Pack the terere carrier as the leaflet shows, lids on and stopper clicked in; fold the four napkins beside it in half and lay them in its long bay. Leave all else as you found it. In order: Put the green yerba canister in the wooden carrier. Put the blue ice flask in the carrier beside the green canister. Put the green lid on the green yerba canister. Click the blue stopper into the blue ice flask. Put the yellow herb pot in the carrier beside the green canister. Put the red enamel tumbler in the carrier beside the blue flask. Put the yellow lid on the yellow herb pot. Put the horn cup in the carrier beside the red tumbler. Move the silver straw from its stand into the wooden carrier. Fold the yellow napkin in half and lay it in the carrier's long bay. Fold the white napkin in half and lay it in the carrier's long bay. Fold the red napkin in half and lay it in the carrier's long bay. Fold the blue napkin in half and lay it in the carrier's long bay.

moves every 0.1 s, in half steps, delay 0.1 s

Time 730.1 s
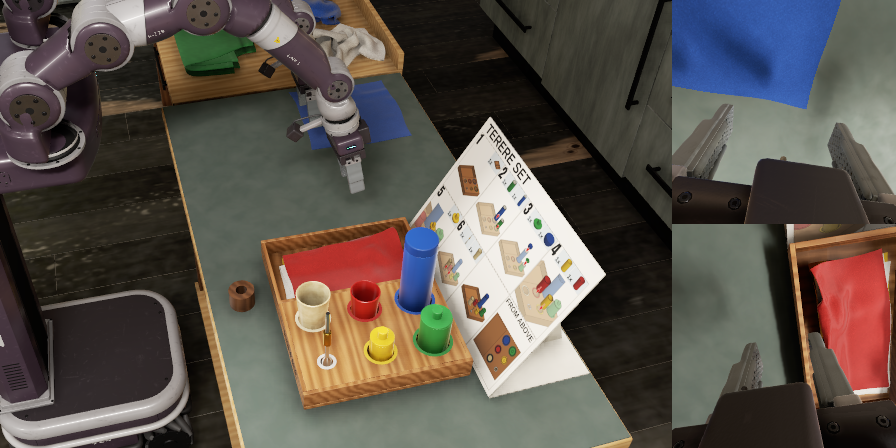C543 R511755550518598500530495405046e448654540 L489772632511599496527493404092e425675625

R485492502507500504500 L507506579509502505500
R487492503505500504500 L507506564507502504500e511530528
R491492502504500501500e502500499 L504504547508500502500e513518520
R496496501502500501500e501502498 L501502525e508508510
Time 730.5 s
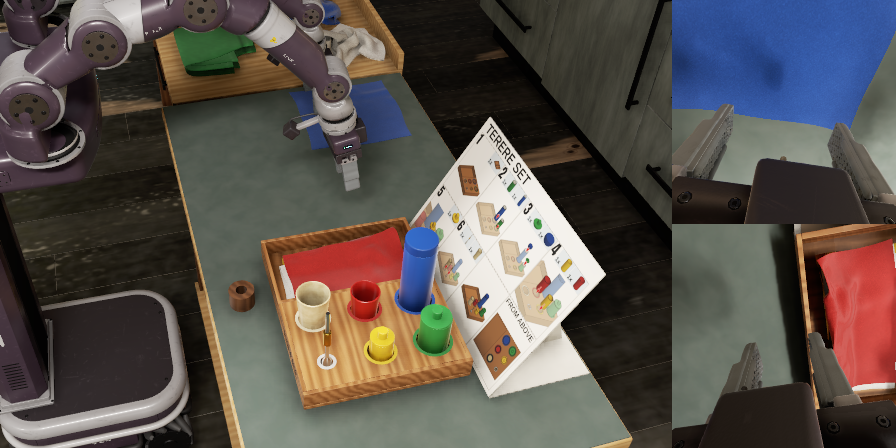C543 R509754551516599504530499404046e448652539 L491773647507600500526499404092e428682632

Re501506498
L498496499
hold
hold
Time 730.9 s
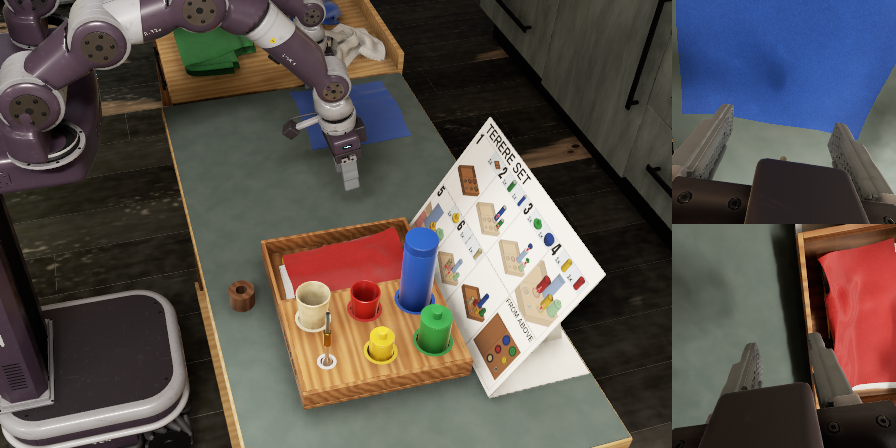C543 R509754551515599505530500404046e447652538 L491773649507600502527500404092e428682633

hold
L499498498
R496500499
hold
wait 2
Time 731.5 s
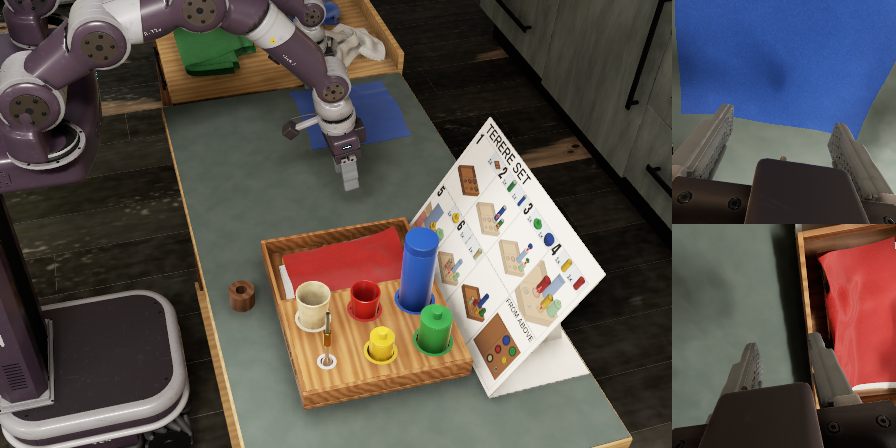C543 R509754551515599505530500404046e447652538 L491773649507600502527500404092e428682633

L498506501
L498516501
L496528505e505526505
L496536507e509528507
R498498499e504504501 L496538505e505536505
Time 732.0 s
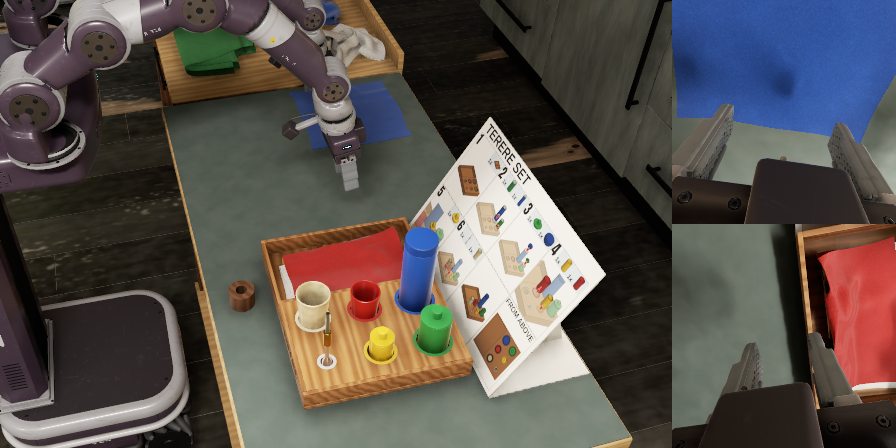C543 R509754551515599505530500404046e447652538 L491777650507600502527500404092e429685634

Re504504499 L496534505
L497528503
L498522501
L498518499
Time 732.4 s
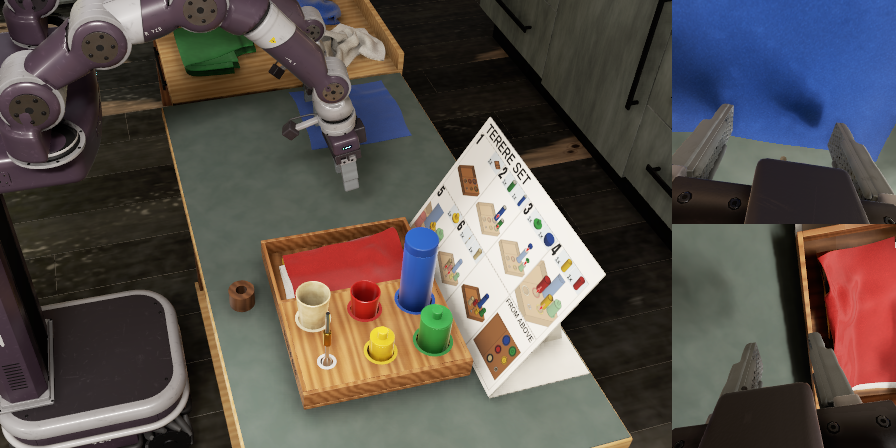C543 R509754551515599505530500404046e447652538 L491785651507600502527500404092e429692635

L498514499
L498510499
L496508499
hold
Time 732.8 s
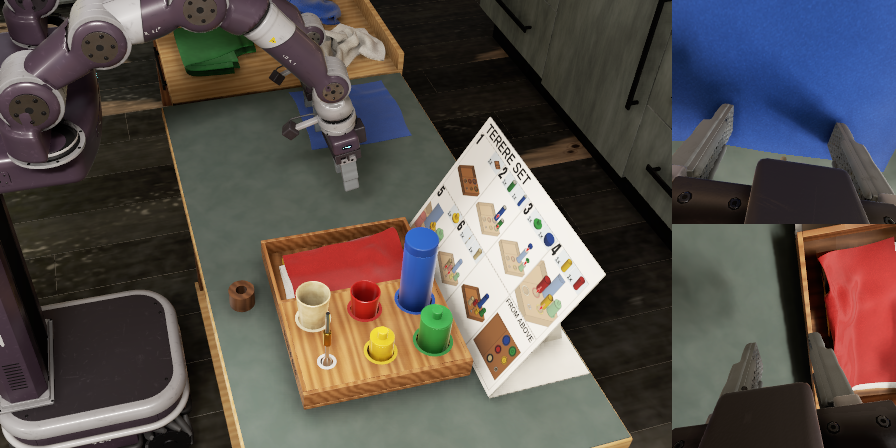C543 R509754551515599505530500404046e447652538 L491788651507600502527500404092e429695635

hold
L490506497
L483506495
L471506492
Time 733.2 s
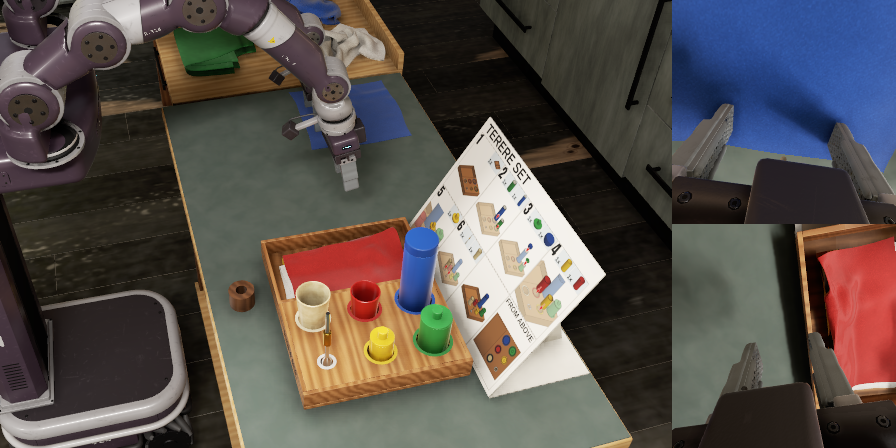C543 R509754551515599505530500404046e447652538 L491788651507600502527500404092e429695634

L461506489
L458506488
L458506486
L460506487
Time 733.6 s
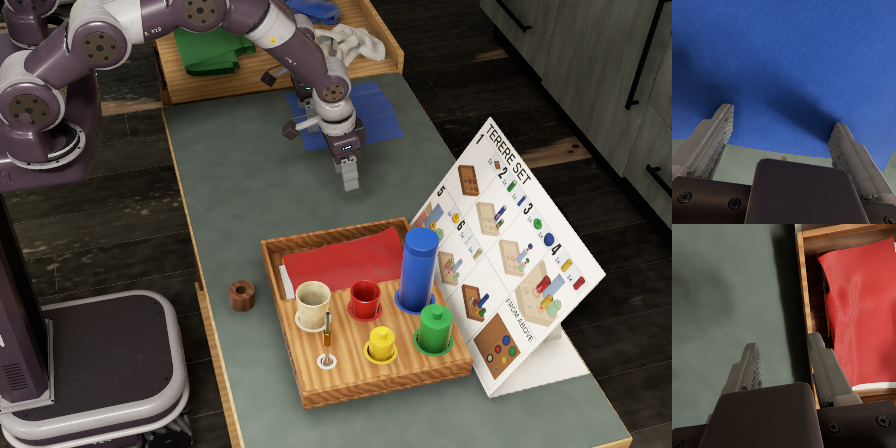C543 R509754551515599505530500404046e447652538 L486788649508600503527500404092e428688634

L460506487
L460506489
L460506489
L463506490
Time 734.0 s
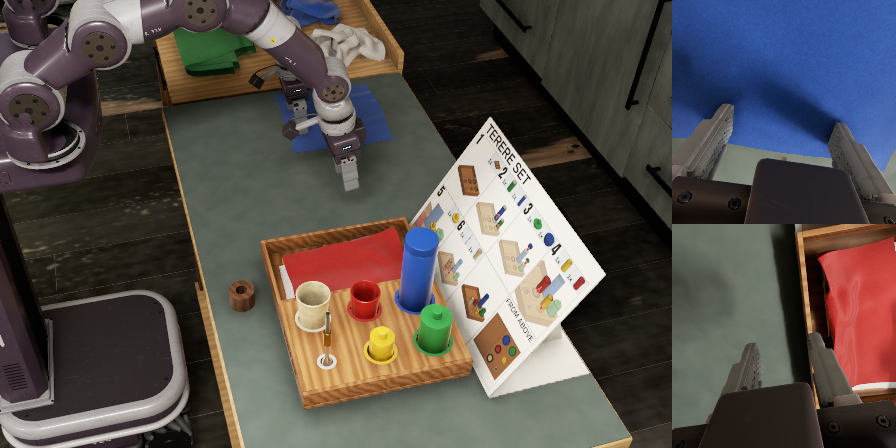C543 R509754551515599505530500404046e447652538 L480788647508600503527500404092e427682633

L471506492
hold
hold
L490506497
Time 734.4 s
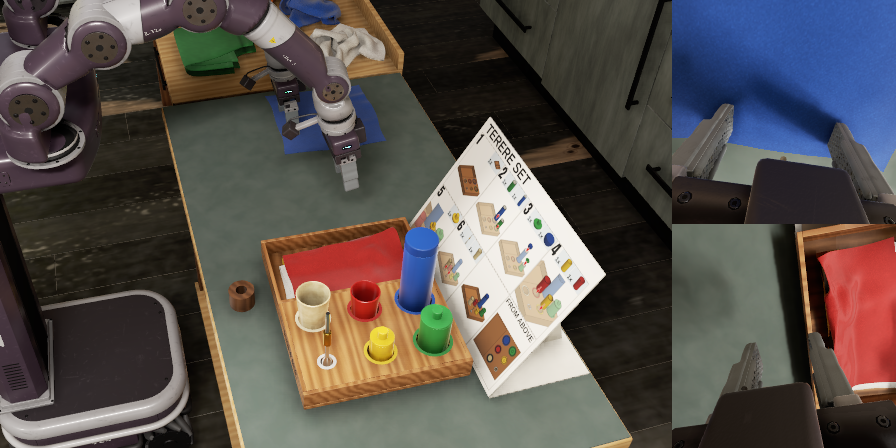C543 R509754551515599505530500404046e447652538 L475788646508600503527500404092e426679633

hold
L488506497
R496498505 L483506495
R492498512 L473506493
R488500520 L463506490
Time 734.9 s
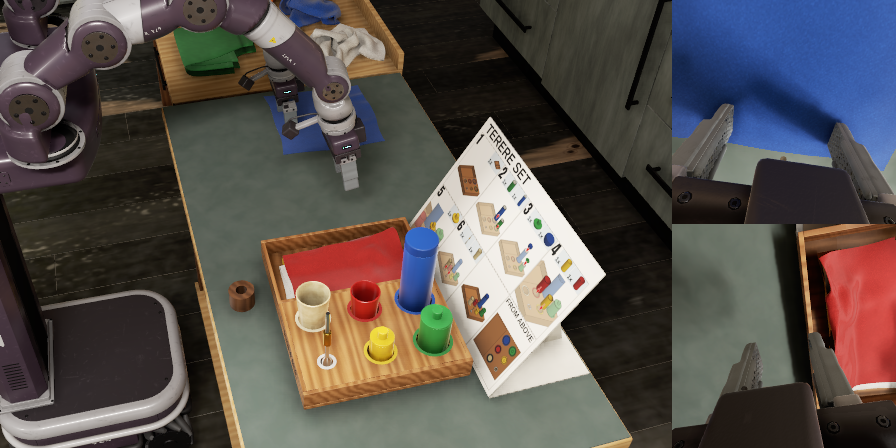C543 R508754552515599505529500404046e447652539 L474788645508600502527500404092e426679633

R487502525 L454506487
R486502527499500502500 L450506484
R486502527 L450506484
R486502527 L450506484
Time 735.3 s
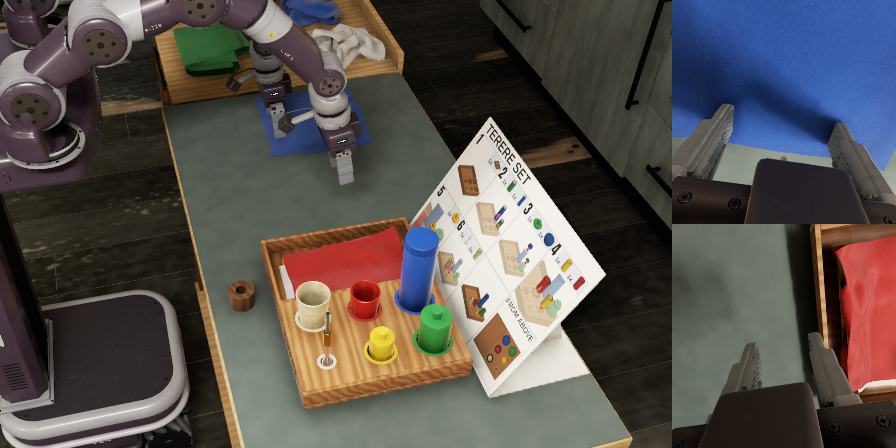C543 R506755557515599504529500404046e447652541 L467788643508600503527500404092e424674632

R486502527 L450506484
R486502527 L450506484
R486502527 L448506484
R486502527 L448506484
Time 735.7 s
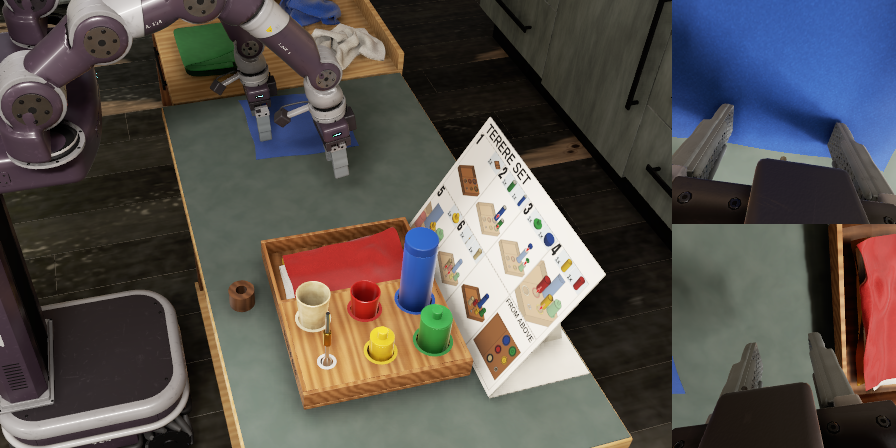C543 R504756563514599504529500404046e446652545 L458788640508600502527500404092e421670631

R486502527499500502500 L450506484
R483504533 L450506484
R479506540 L448506484
R474508549 L448506484
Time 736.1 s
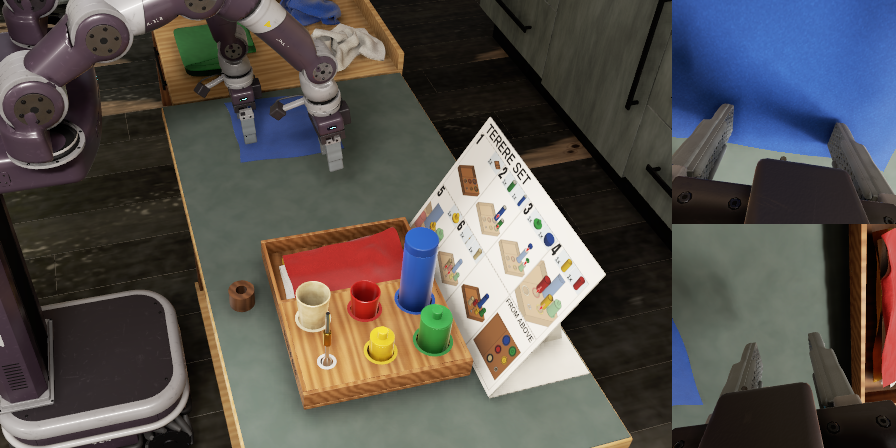C543 R501757569514599504529500404046e445652549 L450788637508600502527500404092e419667630

R472508557502500501500 L448506484
R471510558 L450506484
R471510558 L450506484
R471510558499502502500 L448506484
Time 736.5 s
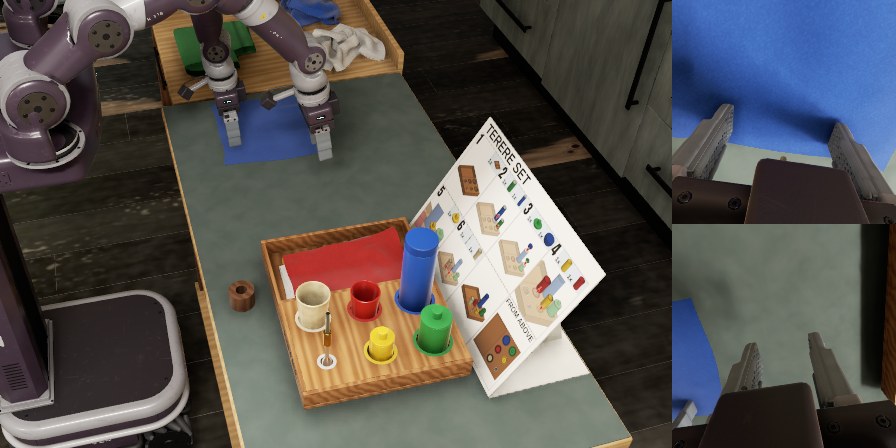C543 R495759581513599504529500404046e442654555 L442788634508600502527500404092e417665628

R471510558 L448506484
R471512558 L448506484
R471510558e493510519 L449506482e472504488
R469510558e488516536 L447506481
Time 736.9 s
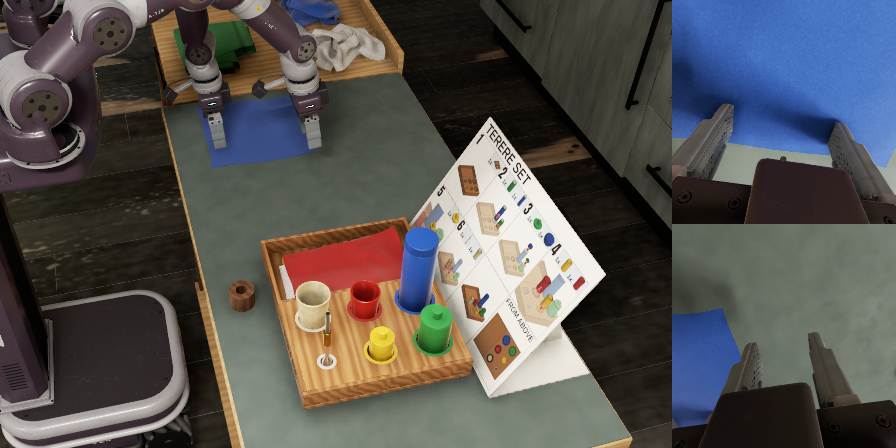C543 R490762594512599503528500404046e440657563 L433788631508600502526500403092e413663627

R469512558 L449504482
R471514560500502500500 L457502484
R470514562501502502500 L468498487
R470514562 L481488493
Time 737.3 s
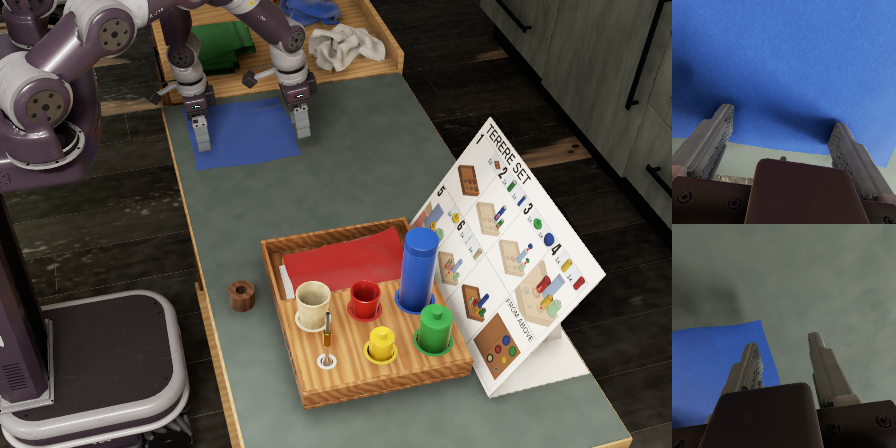C543 R484765606512599503527499404046e437661571 L425788629508600502527500404092e405664624

R471516560 L495476496
R471516560 L502468499
R470516562 L506466500499500502460
R472516563502500501500 L506472500499500502460
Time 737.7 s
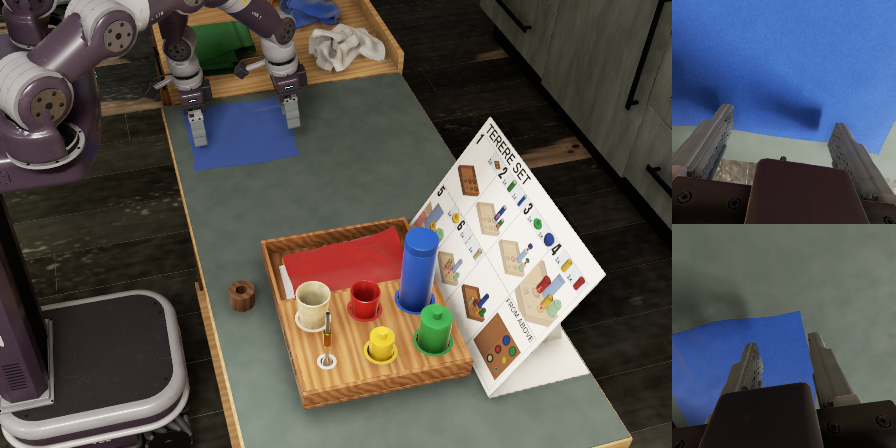C543 R478768620511599503527500404046e433667579 L424783628507600502527500404092e403659624

R470516562 L504480499500500500460
R470516562 L502486501500500500487
R471516558500500500500 L502490501
R476514547 L502494499
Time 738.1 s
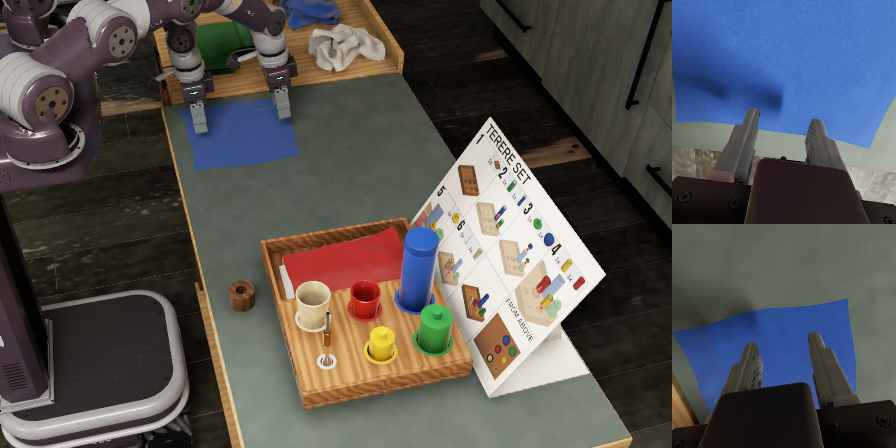C543 R472772634511599503527500404046e429676586 L425779629507600502527500404046e404655624

R482508534 L501496498
R491502518502500501500
L499498498
R501498498
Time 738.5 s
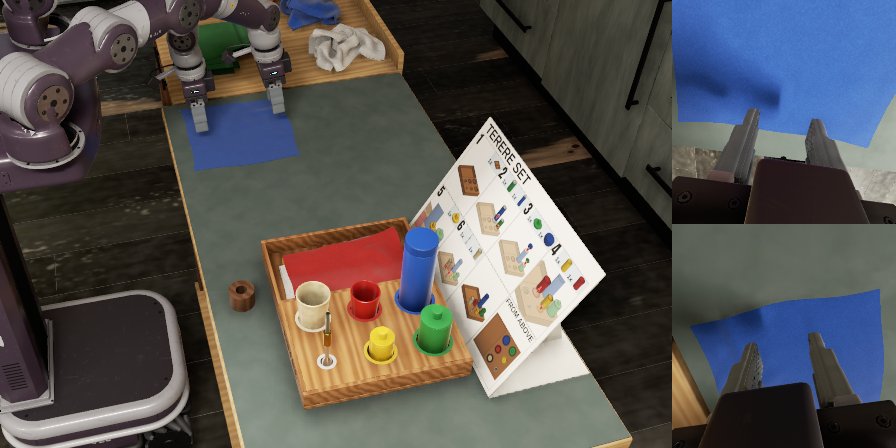C543 R469774640510599503527500404046e426684589 L426779629507600502527500404046e404654624

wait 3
L499498498
R499498496
hold
hold
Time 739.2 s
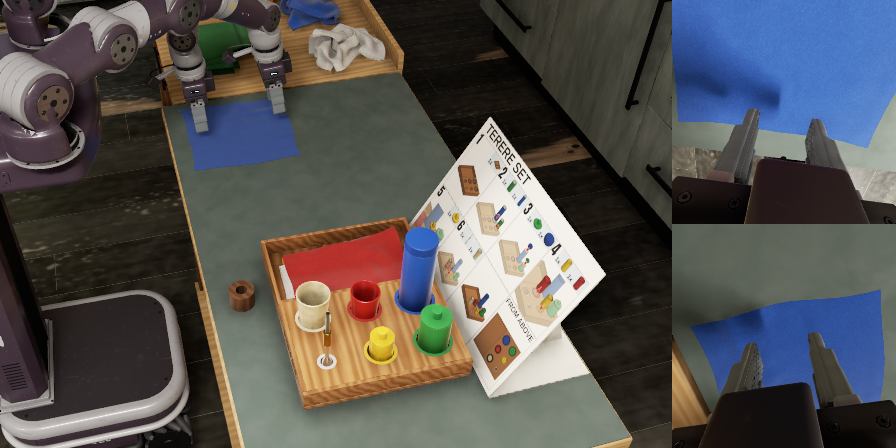C543 R469774640510599503527500404046e426684589 L426779629507600502527500404046e404654624

hold
R499506498 L499504498
R498516499 L497510497
R498526499499502502500 L497516497
R498534499 L496520499499500502500
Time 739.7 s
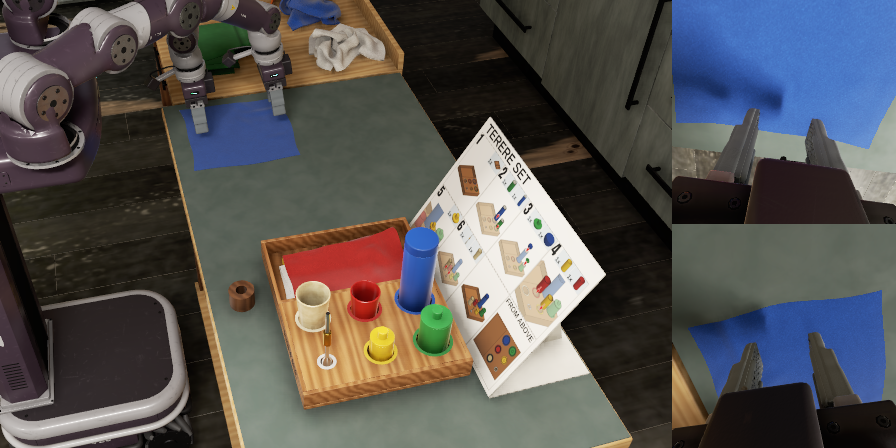C543 R469776640510599503527500404046e426686589 L426780629506600502527500404046e404655624

R499536498 L496522499
R498536499 L496520499
R498530499502500501500 L496518499
R498524499 L497516497502500501500
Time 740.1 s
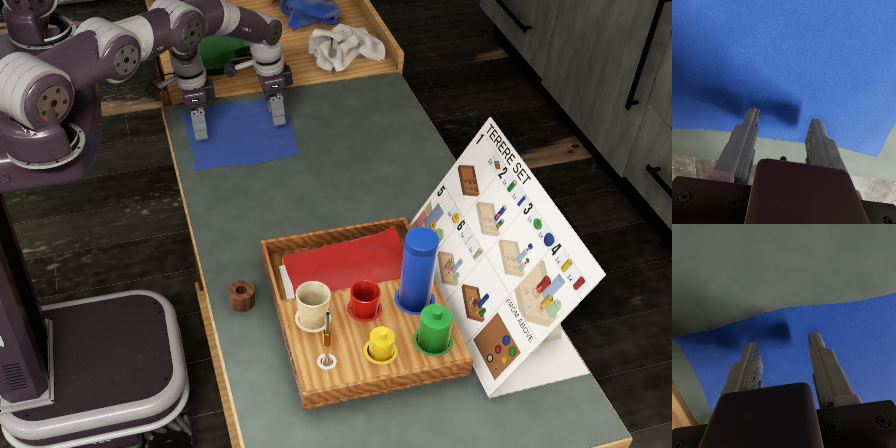C543 R469784640509600502526500403046e426695589 L425785629505600501527500404046e407660625

R499518498 L499514498
R497516497500500500500 L499512498
R499512498 L498508499
R499506498 L498506499
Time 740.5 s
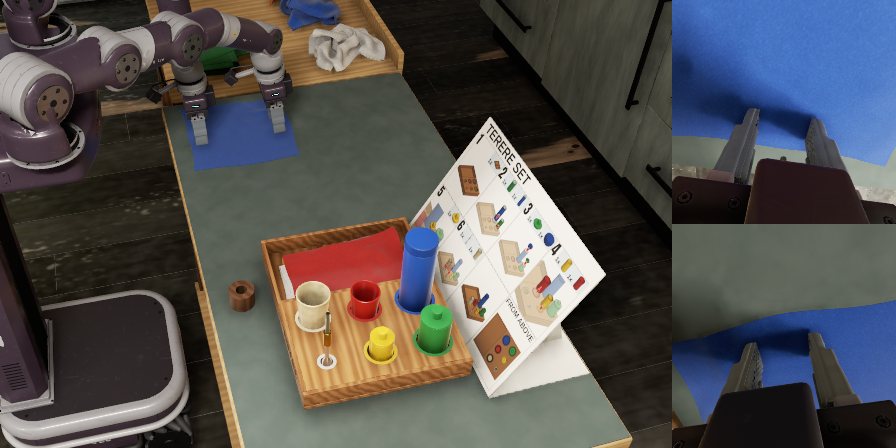C543 R469788640509600503526500403046e426702588 L425788629505600502527500404046e406663624

R497504495
hold
hold
R499504498500500500494 L499506498500502500492
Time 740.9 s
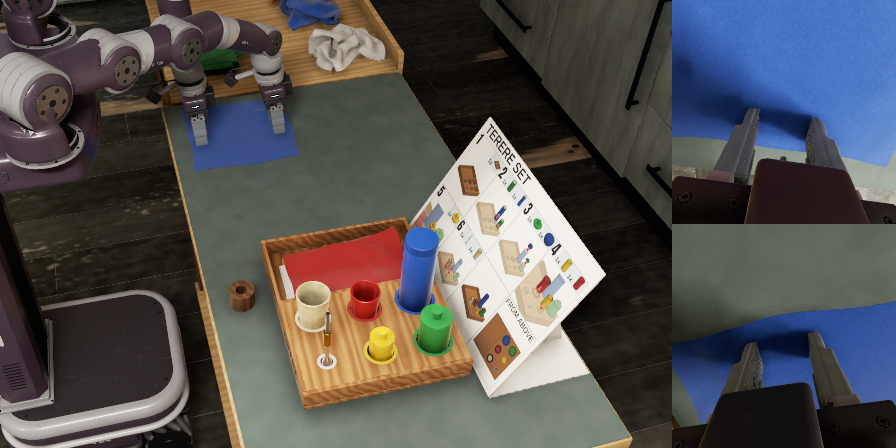C543 R469789640509600503526500403046e426703588 L425788629505600502527500404046e407663625

hold
L498506499500500500500
hold
R498504499502500501492 L498506499500500500493
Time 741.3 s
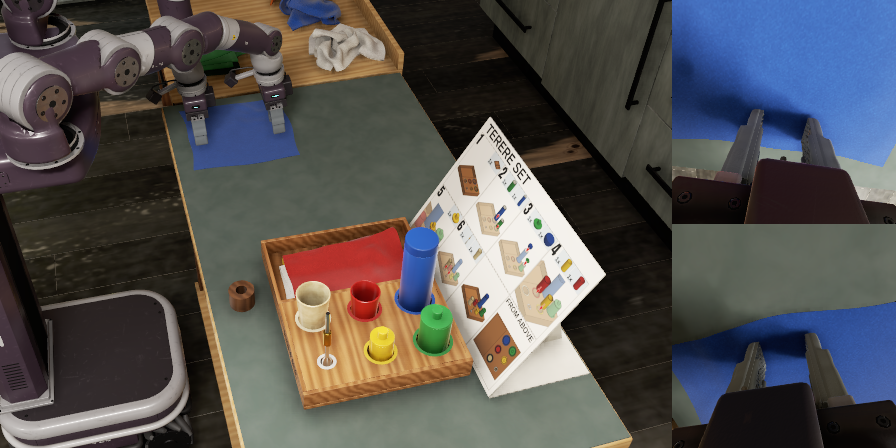C543 R469789640509600502526500403040e426704588 L425788628505600501526500403039e407663625

hold
hold
hold
R498504499500500500494 L498506501500500500494
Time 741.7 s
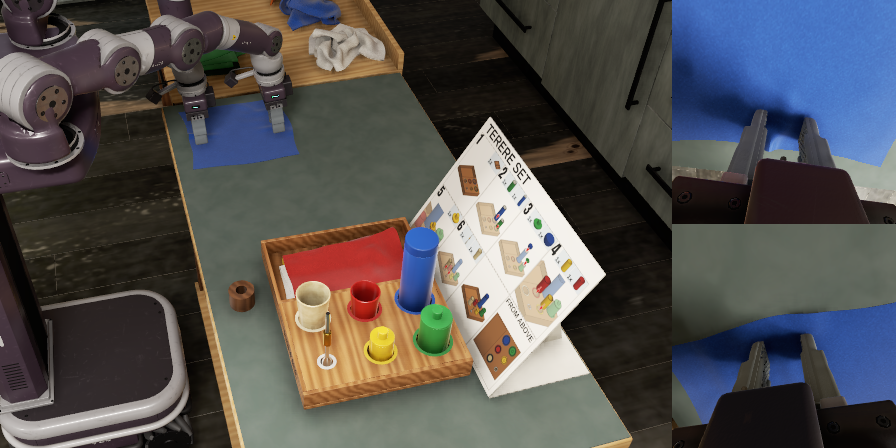C543 R469789640509600503526500403032e426703588 L425788628505600501526500403033e408663625

hold
hold
hold
R498504501502500501493 L498506501501500498492
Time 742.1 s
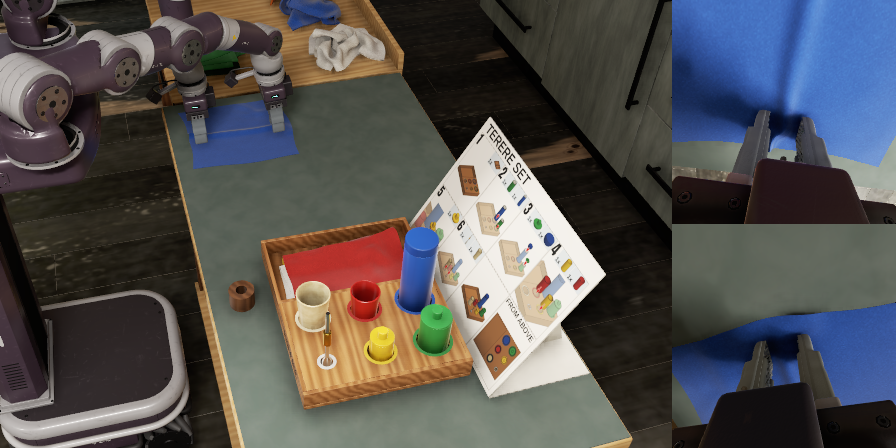C543 R469789640509600502526500403027e426704588 L425788628505600501526500403028e408663625

hold
L498506499
hold
hold
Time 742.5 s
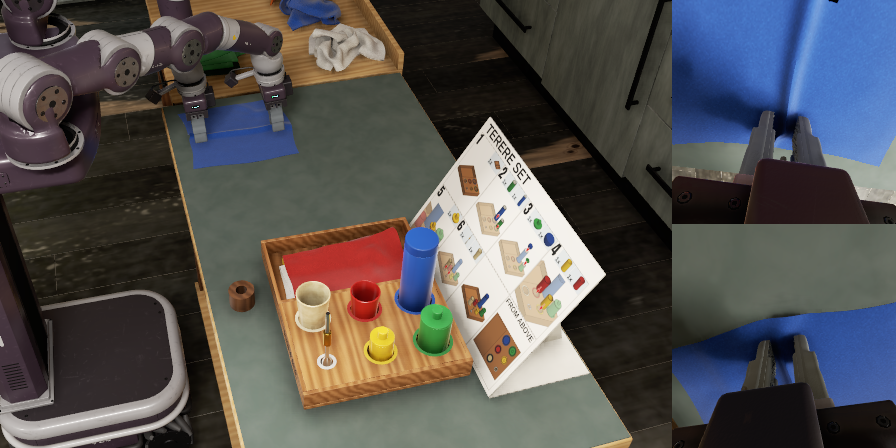C543 R469789640509600503526500403020e426704588 L425788628505600501526500404021e407663625

L498506499500500500500
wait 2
R498504501500500500493 L498506499500500500492
hold
R498504499
